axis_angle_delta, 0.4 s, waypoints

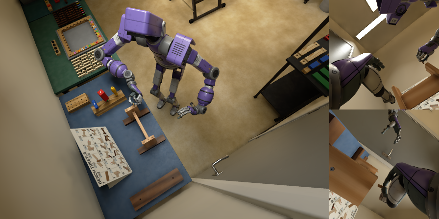R 453 30 1034, 98 20 -2, -20 98 -3, 0, tips 18 36 107, 19 55 107, 7 44 67, -10 41 60. L 336 323 932, 87 -48 1, 3 4 -100, 87, tips 15 4 124, 21 -98 125, 4 -98 125, -12 -98 122. Base. Camera 711 501 2111, -29 -23 -93, -50 87 -6

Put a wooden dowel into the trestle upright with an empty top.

right position: -0.1 0.0 -0.5; rotation: -0.30 0.95 0.12 16.4; thumb: 0.0 0.2 -0.1; index: 0.0 -0.2 -0.1; middle: 0.0 0.0 0.0; ring: 0.0 0.0 0.0
left position: 0.0 0.0 0.0; gripper: 8.7; thumb: 0.0 0.0 0.0; middle: 0.0 0.0 0.0; ring: 0.0 0.0 0.0
base: 0.0 0.0 0.0
